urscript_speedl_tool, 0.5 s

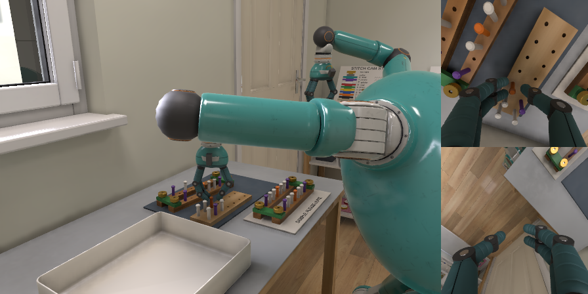R 363 193 1261, 1 100 0, -97 1 -23, 29, tips 0 -24 145, 12 23 147, -12 23 147. L -30 392 906, 0 100 -1, 98 0 -19, 19, tips 0 19 145, 12 -17 147, -12 -18 146. Base. Camera 445, -1 27 96, 100 2 0

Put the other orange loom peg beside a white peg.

speedl(in_tool([0.000, 0.000, 0.000, 0.00, 0.00, 0.00]), a=5) # right
rq_move(195) # right
set_thumb([0.000, 0.000, 0.000]) # right
set_index([0.000, 0.000, 0.000]) # right
set_middle([0.000, 0.000, 0.000]) # right
speedl(in_tool([0.001, 0.000, 0.015, 0.00, 0.00, 0.00]), a=5) # left
rq_move(216) # left
set_thumb([0.000, 0.000, 0.000]) # left
set_index([0.000, 0.000, 0.000]) # left
set_middle([0.000, 0.000, 0.000]) # left
set_base([0.000, 0.000, 0.000])
